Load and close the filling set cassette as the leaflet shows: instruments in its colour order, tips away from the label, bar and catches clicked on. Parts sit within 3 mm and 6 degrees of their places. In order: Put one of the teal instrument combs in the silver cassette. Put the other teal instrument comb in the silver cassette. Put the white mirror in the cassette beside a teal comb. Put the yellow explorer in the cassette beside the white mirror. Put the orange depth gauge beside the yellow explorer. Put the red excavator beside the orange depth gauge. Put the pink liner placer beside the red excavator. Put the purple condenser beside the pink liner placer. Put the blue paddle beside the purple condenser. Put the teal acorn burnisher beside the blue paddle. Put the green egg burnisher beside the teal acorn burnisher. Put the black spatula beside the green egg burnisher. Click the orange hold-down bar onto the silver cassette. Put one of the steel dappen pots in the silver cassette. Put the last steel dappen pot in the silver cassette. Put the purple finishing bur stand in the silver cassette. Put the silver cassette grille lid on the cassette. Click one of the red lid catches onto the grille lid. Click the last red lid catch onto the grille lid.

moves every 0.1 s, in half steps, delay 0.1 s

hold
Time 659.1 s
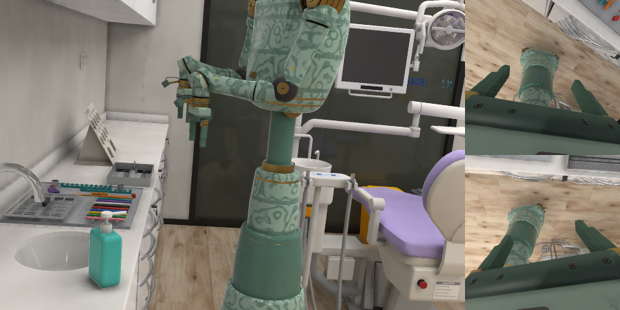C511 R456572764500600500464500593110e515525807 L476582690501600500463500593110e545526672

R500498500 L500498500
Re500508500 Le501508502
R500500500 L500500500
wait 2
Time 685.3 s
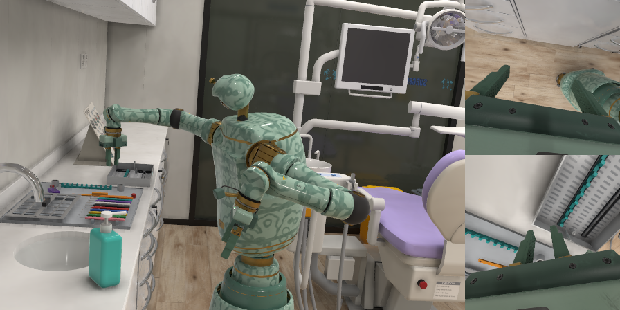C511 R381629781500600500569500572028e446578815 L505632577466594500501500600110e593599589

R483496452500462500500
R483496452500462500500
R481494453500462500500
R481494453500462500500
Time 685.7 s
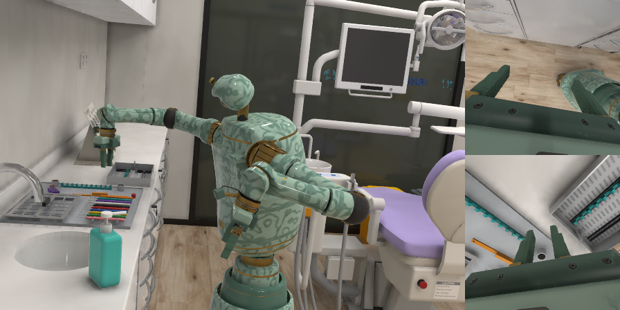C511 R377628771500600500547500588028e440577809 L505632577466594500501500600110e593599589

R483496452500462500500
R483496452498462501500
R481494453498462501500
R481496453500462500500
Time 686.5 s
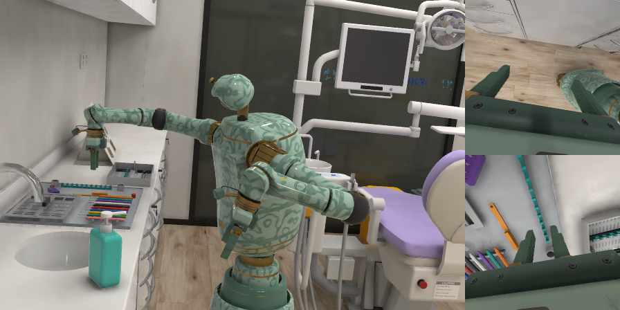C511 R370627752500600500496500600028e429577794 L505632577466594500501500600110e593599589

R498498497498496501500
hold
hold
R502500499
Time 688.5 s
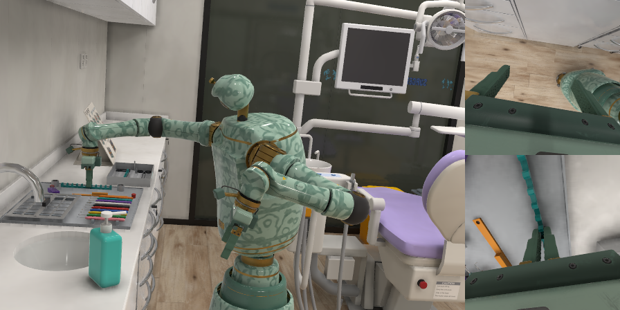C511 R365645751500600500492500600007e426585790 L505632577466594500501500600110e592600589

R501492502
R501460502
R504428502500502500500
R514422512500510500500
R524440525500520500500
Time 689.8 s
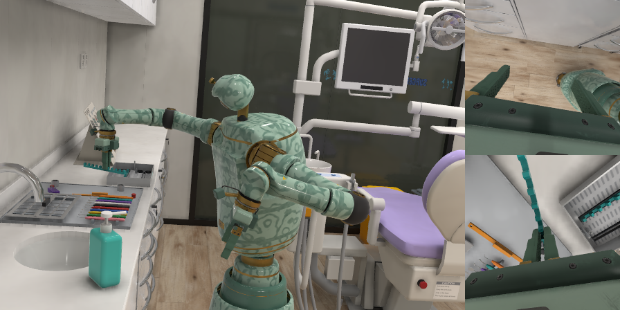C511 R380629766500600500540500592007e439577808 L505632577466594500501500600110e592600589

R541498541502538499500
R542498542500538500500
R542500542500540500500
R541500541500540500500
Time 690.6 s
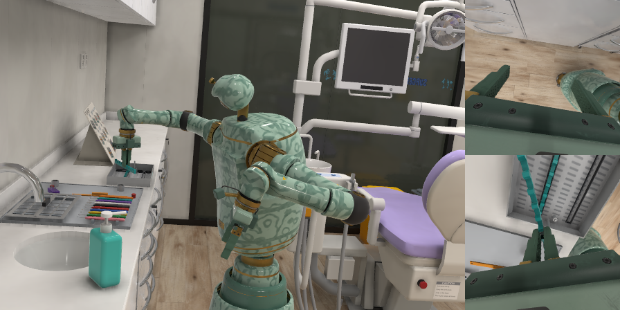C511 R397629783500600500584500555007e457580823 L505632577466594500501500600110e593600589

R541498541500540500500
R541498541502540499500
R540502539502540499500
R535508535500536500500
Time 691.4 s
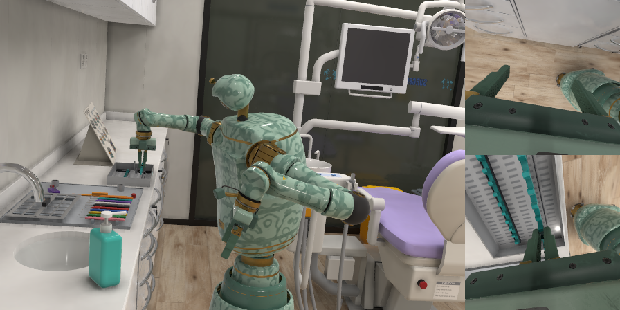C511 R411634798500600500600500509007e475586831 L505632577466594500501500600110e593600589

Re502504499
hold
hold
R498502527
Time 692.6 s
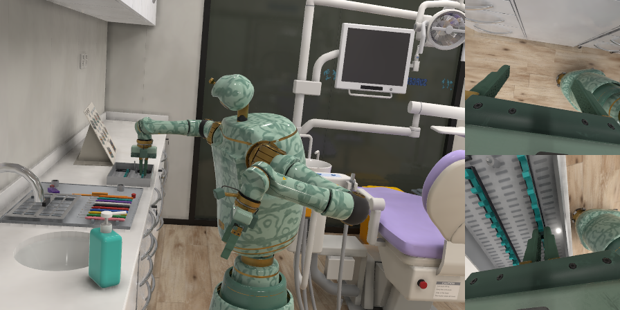C511 R411644809500600500600500508007e480589832 L505632577466594500501500600110e592600589

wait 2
R501500502
R501504502498500501500
R500508500
R500510500
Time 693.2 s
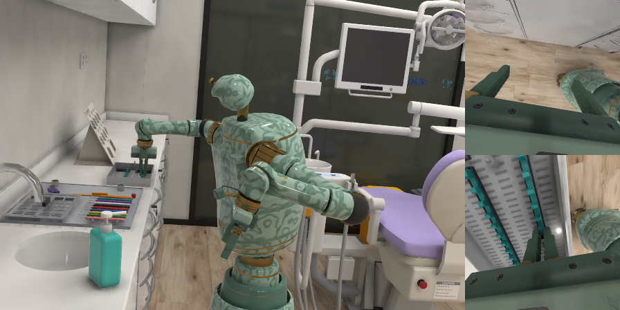C511 R411645809499600500600501508007e480589832 L505632577466594500501500600110e592600589

R500510500
R500508500
R500504500
hold
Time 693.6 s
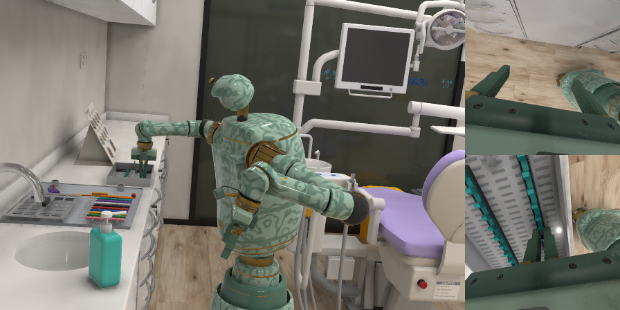C511 R411647809499600499600501508007e480589832 L505632577466594500501500600110e592600589

hold
R500500500502500499510
hold
hold
hold
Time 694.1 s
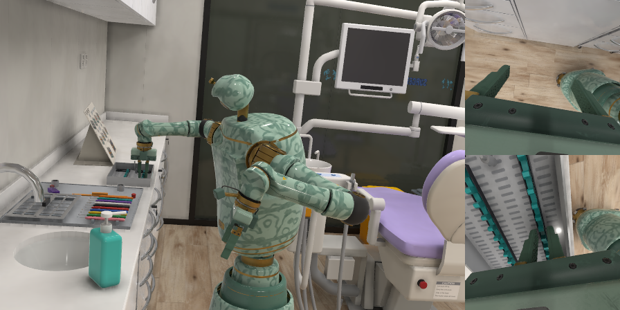C511 R411647809500600500600500508017e480589832 L505632577466594500501500600110e592600589

R502480499
R500444500
R499422487500494500500
R500428461500486500500
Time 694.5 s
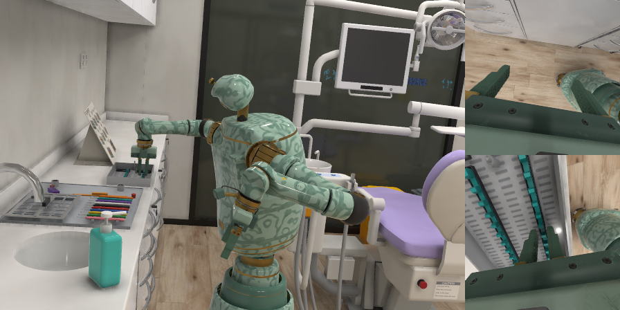C511 R411642809499600500600501508017e480588832 L505632577466594500501500600110e592600589

R499450436500474500500
R497478418500466500500
R497494406500462500500
R498500401499462498500
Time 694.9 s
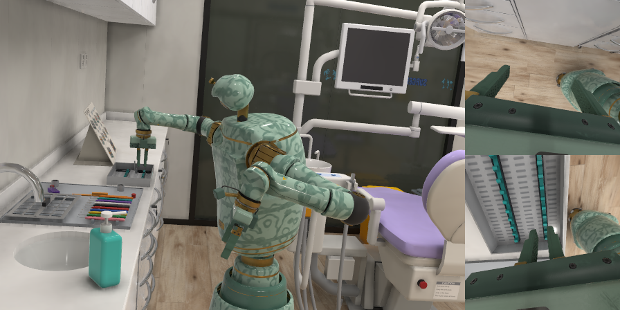C511 R410631797499600500597501525017e474585831 L505632577466594500501500600110e592600589

R498498401499462498503
R498498403500462500500
R498500403500462500500e434478468
R497500402497462499500e432474461
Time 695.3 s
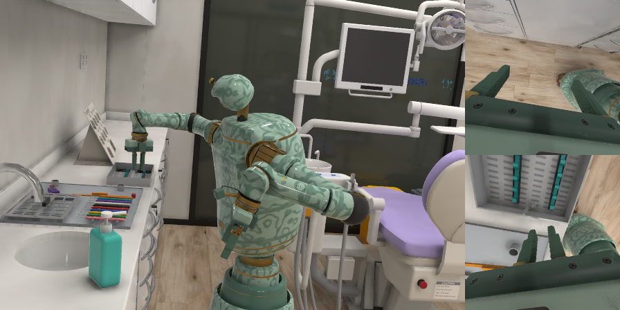C511 R410631776499600500586500551020e462582826 L505632577466594500501500600110e592600589

R497498402497462499500e434474456
R498500403500462500500e431478448
R497500402500460500500
R496498400498460501500
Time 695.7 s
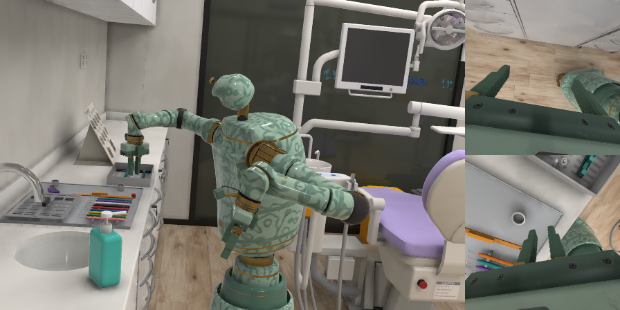C511 R409631755500600500569500572020e447577816 L505632577466594500501500600110e592600589

R497498402497462499500
R498498403497462499500
R496500404498462501500
R497500402498462501500
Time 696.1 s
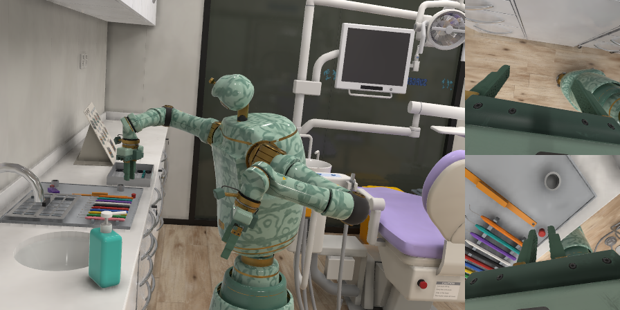C511 R408631734500600500546500589020e434574802 L505632577466594500501500600110e592600589

R497498402498462501500
R497498402498462501500
R494498401498460501500
R495500403500460500500
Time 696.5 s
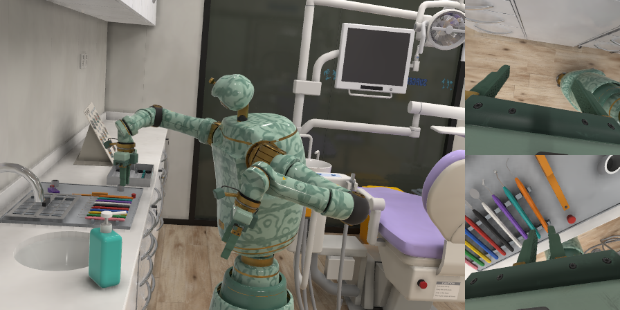C511 R408631713500600500519500598020e424573784 L505632577466594500501500600110e592600589

R496510416500468500500
R498526443498478501500
R498528473498488501500
R498514492
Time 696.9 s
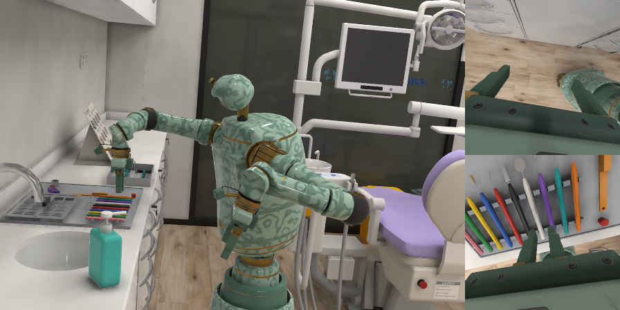C511 R407634696501600501496499600020e419575767 L505632576466594500501500600110e592600589

R499502498498500501500
hold
hold
R501518502
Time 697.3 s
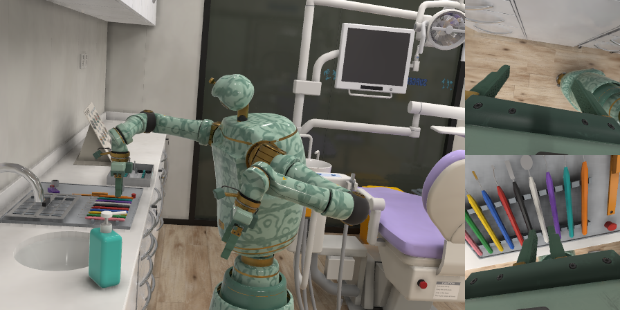C511 R407636695500600500494500600020e419576766 L505632577466594500501500600110e592600589

R503536501
R503540501
R503530501
R501518502
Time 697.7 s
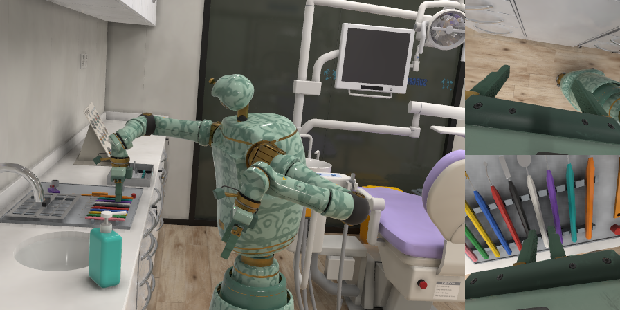C511 R407641695500600500494500600020e419580766 L505632577466594500501500600110e592600589

hold
R500502500
R500500500500500500480
hold
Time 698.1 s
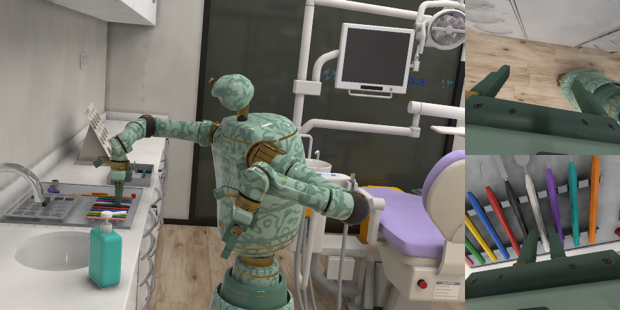C511 R407644695500600500494500600020e419581766 L505632577466594500501500600110e592600589

hold
R503500501
R503494501
R500462504
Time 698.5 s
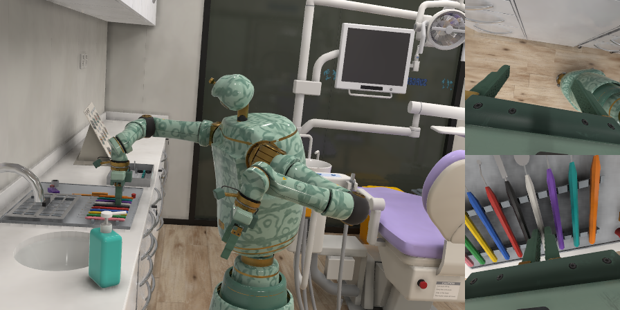C511 R407644695500600500494500600009e419581766 L505632577466594500501500600110e592600589

R498432513
R501430544
R503450578
R503476601
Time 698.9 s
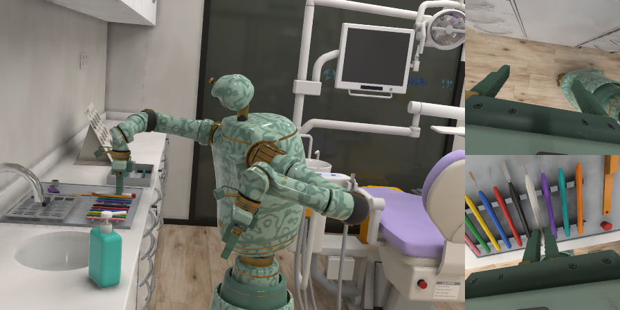C511 R407633699500600500494500600009e420575770 L505632576466594500501500600110e592600589

R502492611
R502500611502498499500
R500500612
R502500611
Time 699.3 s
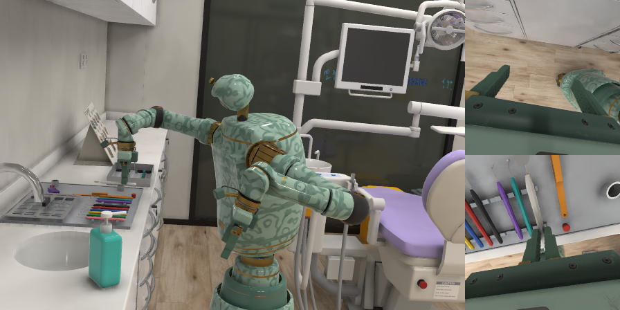C511 R407630721500600499493501600009e427574791 L505632577466594500501500600110e592600589

R502500616
R503500613
R501502614
R501502614
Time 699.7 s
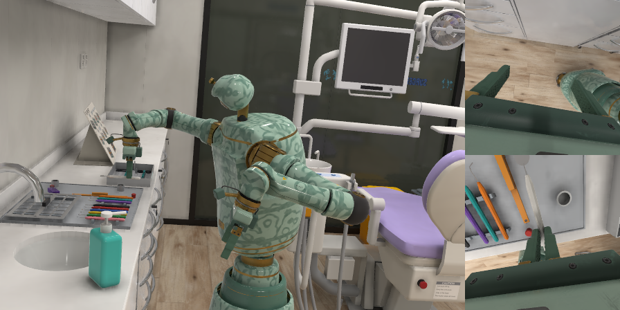C511 R407630744500600500493500600009e440577809 L505632577466594500501500600110e592600589

R502502611500498500500
R502500611
R502502611
R502506611502500499500
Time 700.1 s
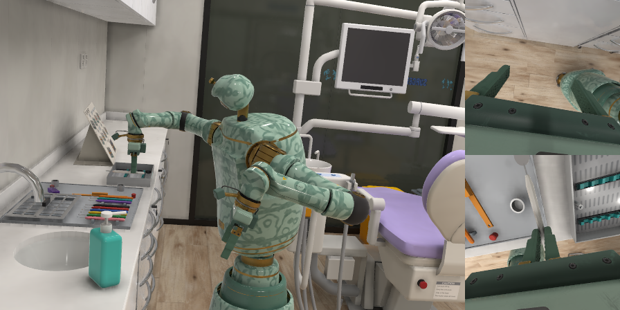C511 R408630767500600499492501600009e455581822 L505632577466594500501500600110e592600589

R502514604
R500530574
R500542539
R499532514
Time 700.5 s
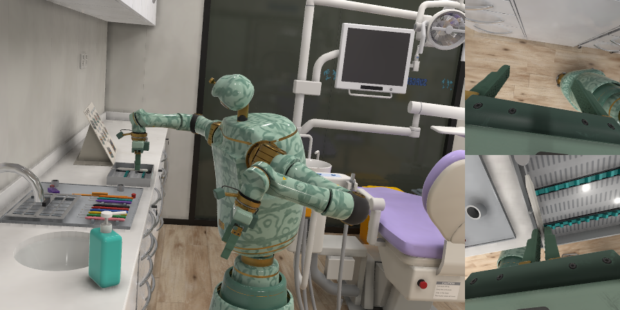C511 R408634788500600499492501600009e468583828 L505632577466594500501500600110e592600589

R500512504
hold
hold
R499518498
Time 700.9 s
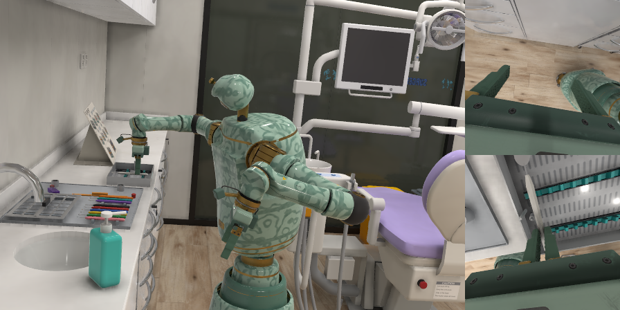C511 R408638790500600500492500600009e469584829 L505632577466594500501500600110e592600589

R499536498501500502500
R500538500
R502526499
R502514499
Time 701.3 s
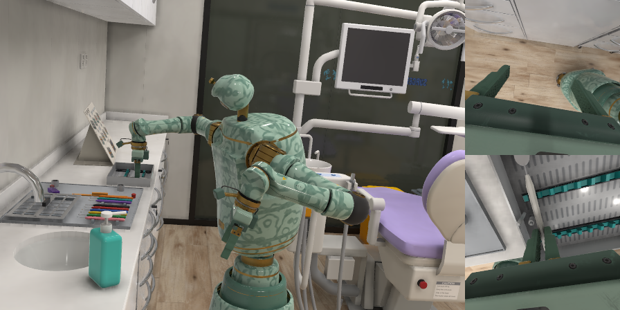C511 R408644790500600501492499600009e468584829 L505632577466594500501500600110e592600589

R500506500500500500510
R500500500500500500508
hold
hold
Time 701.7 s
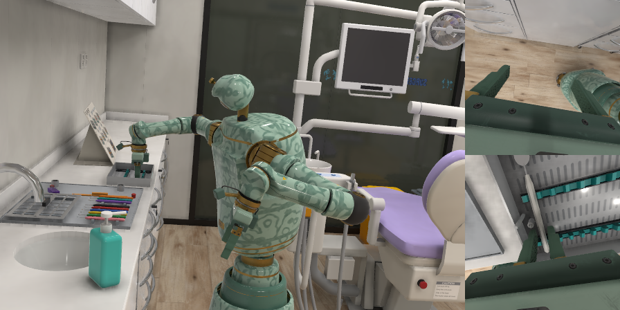C511 R408646789500600501492499600017e468584829 L505632577466594500501500600110e592600589

R500492500
R499462498
R499430491
R501428460
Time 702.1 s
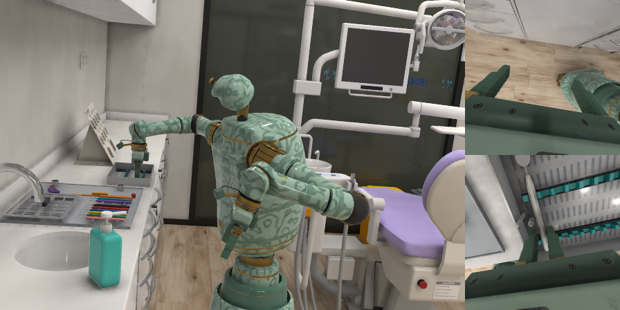C511 R408643789499600501492499600017e468584829 L505632577466594500501500600110e592600589

R501446425
R500470400
R502490391
R503498389e427484456
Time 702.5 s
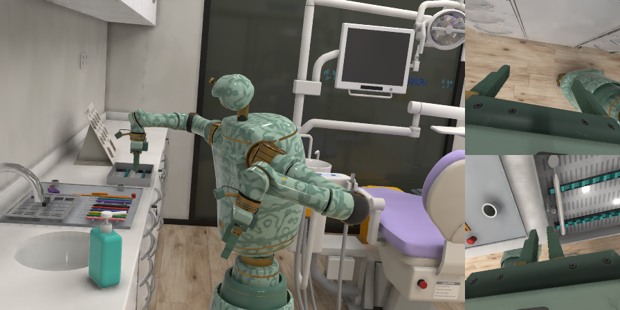C511 R408631776499600501492499600017e460582825 L505632577466594500501500600110e592600589

R504498386500500500503e423482446
R501498385e423482439
R502502387497502499500e428488434
R500500388e431482425
